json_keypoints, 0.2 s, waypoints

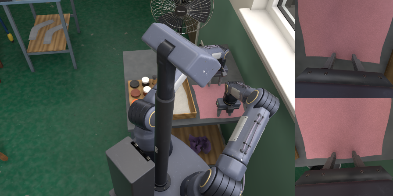R 524 107 17, 5 7 -100, 82 -57 0, 50. L 650 290 18, -5 -6 -100, -83 56 0, 50. Base. Camera -377 -358 1238, 41 51 -76, 77 -64 -1
{"right": {"points": [518.2, 98.3, 136.7, 494.7, 126.7, 17.2, 552.6, 87.0, 17.1]}, "left": {"points": [655.4, 297.0, 137.7, 620.8, 309.2, 18.2, 679.1, 270.0, 18.0]}, "base": [0.0, 0.0, 0.000]}

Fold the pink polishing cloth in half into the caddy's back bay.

{"right": {"points": [517.4, 98.2, 133.8, 493.5, 126.2, 14.3, 551.8, 87.0, 14.1]}, "left": {"points": [654.7, 295.9, 134.4, 620.1, 308.2, 14.9, 678.4, 269.0, 14.6]}, "base": [0.2, -0.1, 0.000]}
